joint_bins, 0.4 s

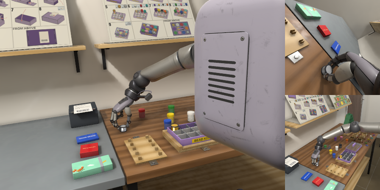R joints 87 18 60 44 -30 -49 -74, 618 -42 24, 0 0 -100, 26 97 0, 24, tips 12 19 105, 20 56 106, 5 56 105, -8 35 49. Torso joints 764. Base. Camera -136 309 367, 83 -50 -26, -53 -85 -7

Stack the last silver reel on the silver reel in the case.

156 155 125 178 116 133 150 29 128 128 128 128 127 128 128 128 128 128 129 127 128 128 128 128
